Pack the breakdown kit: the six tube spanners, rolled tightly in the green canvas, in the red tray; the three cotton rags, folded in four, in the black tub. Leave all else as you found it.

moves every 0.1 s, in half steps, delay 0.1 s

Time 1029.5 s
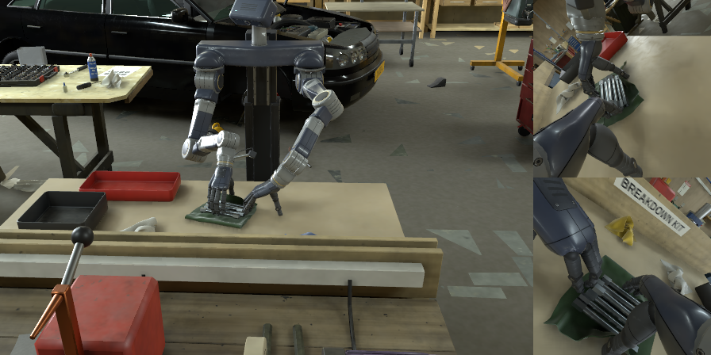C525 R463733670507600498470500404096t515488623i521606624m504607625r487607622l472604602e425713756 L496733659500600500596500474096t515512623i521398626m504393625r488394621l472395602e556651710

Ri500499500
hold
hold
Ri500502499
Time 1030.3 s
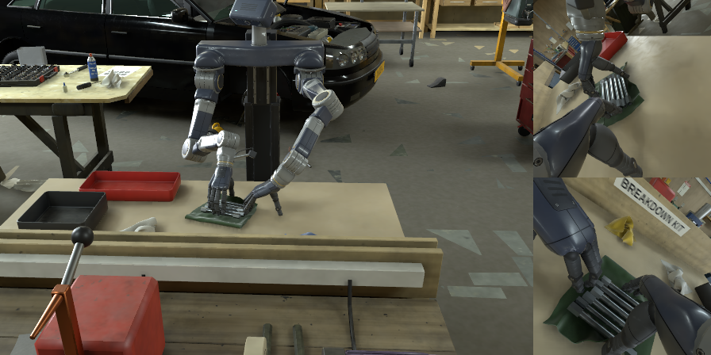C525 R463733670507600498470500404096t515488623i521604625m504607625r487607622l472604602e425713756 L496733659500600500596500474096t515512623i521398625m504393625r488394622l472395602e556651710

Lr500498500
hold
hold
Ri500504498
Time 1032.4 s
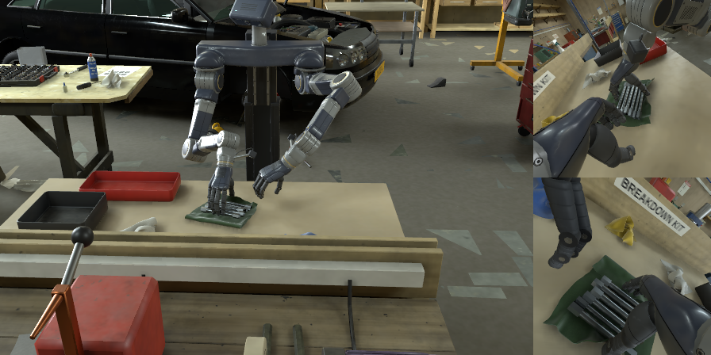C525 R463733670507600498470500404096t515487623i521605624m504607625r487607622l472604602e425713756 L500716666488598518597507525044t515483624i521424625m504423625r487423622l473421609e574635716

L495484506505470510500
L495486506505472510500
L496486504506472508500
L496484504507470510500
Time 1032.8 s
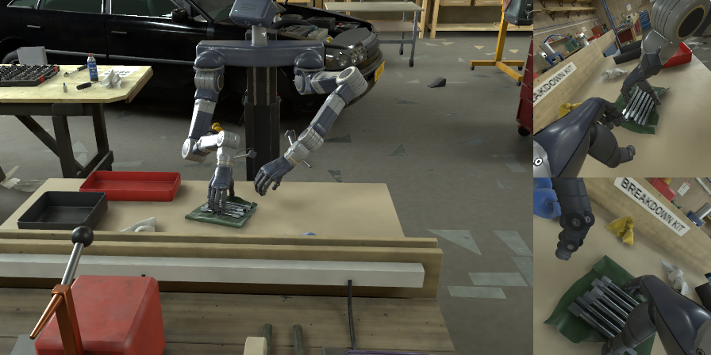C525 R463733670507600498470500404096t515487623i521605624m504607625r487607622l472604602e425713756 L499713667476595518588513546044t515483624i521424625m504423625r487423622l473421609e579631719

L495484506506470511500
L495486506505472510500
L496488504505474507500
L497490503503480506500
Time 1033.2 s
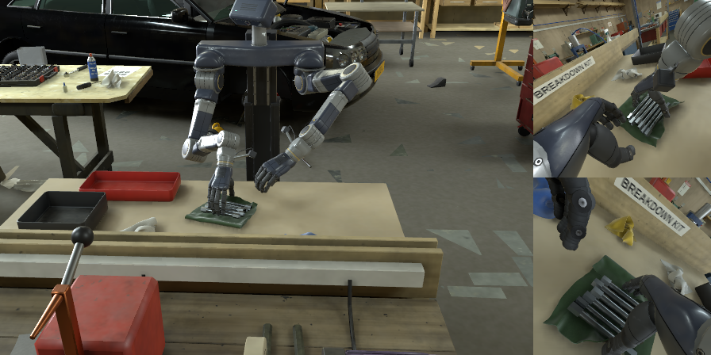C525 R463733670507600498470500404096t515487623i521605624m504607625r487607622l472604602e425713756 L497710667466593516574516565044t515483624i521424625m504423625r487423622l473421609e583628722

L496492504503486506500
hold
hold
hold
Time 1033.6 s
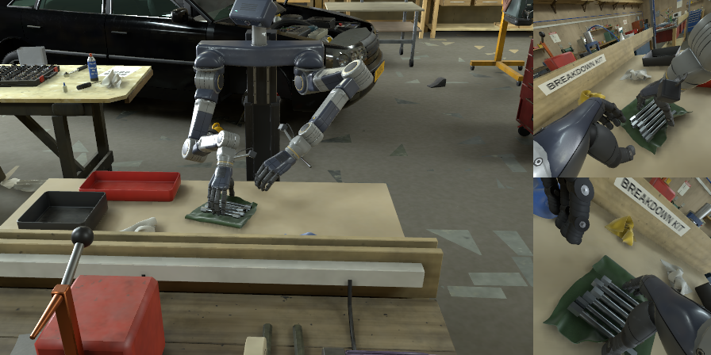C525 R463733670507600498470500404096t515487623i521605624m504607625r487607622l472604602e425713756 L497709667462591515568517571044t515483624i521424625m504423625r487423622l473421609e583627723

hold
hold
L499498501
hold
L499500501
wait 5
R500500506
R500500508
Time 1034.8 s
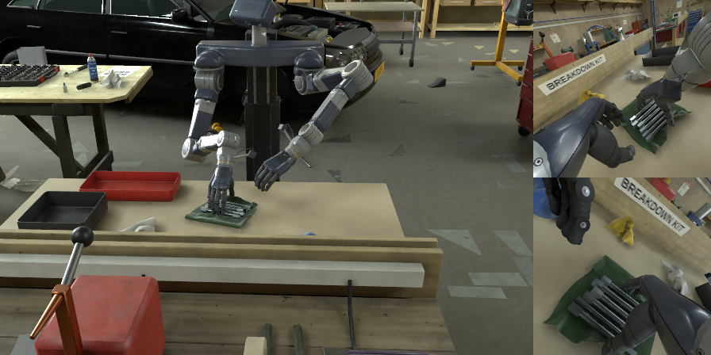C525 R463733671507600498470500404096t515487623i521605624m504607625r487607622l472604602e425713756 L497709667462591515568517571044t515483624i521424625m504423625r487423622l473421609e583628723

R500498511
R502498513
R502500513
R502500513i499499500
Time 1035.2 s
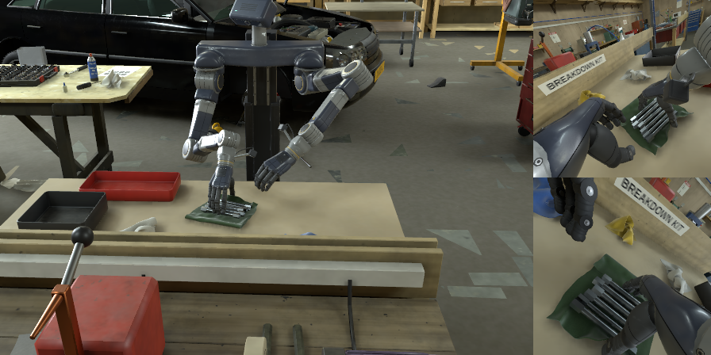C525 R463733673507600498470500405096t515487623i522607624m504607625r487607622l472604602e425714758 L497709667462591515568517571044t515483624i521424625m504423625r487423622l473421609e583628723

R502498510500502500500m500499500
hold
R499500504i500498501
L499498501
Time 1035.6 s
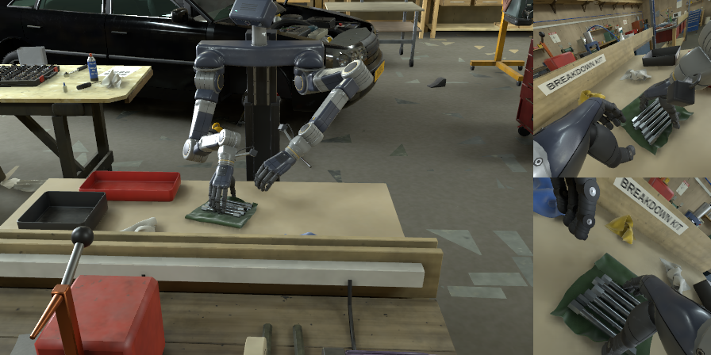C525 R463733674507600498469500405096t515487623i521607624m504607625r487607622l472604602e426714758 L497709667462591515568517571044t515483624i521424625m504423625r487423622l473421609e583628723

Ri500497501
hold
hold
hold
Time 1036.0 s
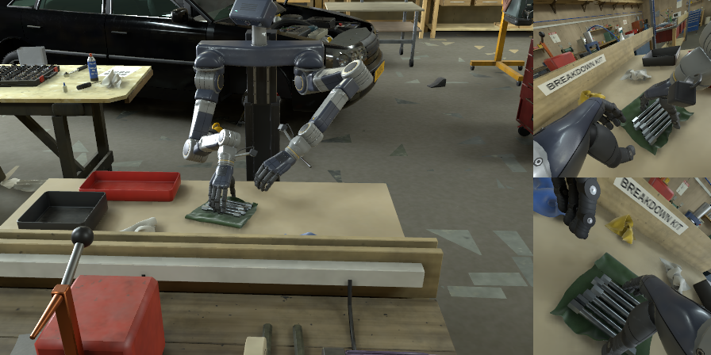C525 R463733674507600498470500405096t515487623i521605624m504606625r487607622l472604602e426715759 L497709667462591515568517571044t515483624i521424625m504423625r487423622l473421609e583628723

Ri500498501
hold
Ri500499500
Ri500499500
